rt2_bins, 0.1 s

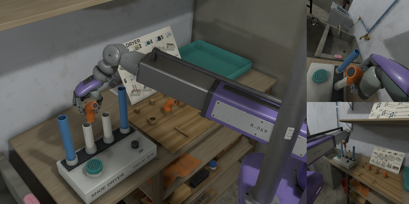R 161 748 277, 0 0 -100, -37 93 0, 28, tips 15 23 122, 24 66 123, 6 66 123, -8 28 65, -17 31 57. Base. Camera -578 339 918, 78 19 -60, 23 -97 0

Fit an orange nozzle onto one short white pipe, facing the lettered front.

0 128 132 125 128 128 128 219 128 128 128 128 128 128 128 128 128 128 128 128 128 128 128 128 128 128
